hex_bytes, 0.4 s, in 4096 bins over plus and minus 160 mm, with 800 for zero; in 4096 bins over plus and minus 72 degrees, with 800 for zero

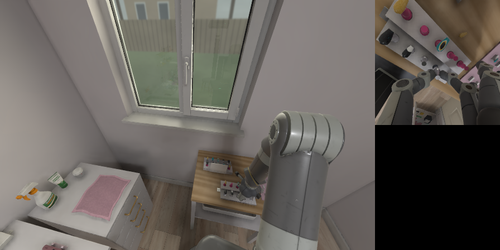R 368 828 346, 17 98 9, 87 -19 46, 7, tips 0 -17 175, 30 98 175, 0 13 178, -30 95 177. Base. Camera 891, 0 62 79, 100 0 0

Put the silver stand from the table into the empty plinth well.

8047F68937D580280DFFF800800800800800800800800800800800800800800800
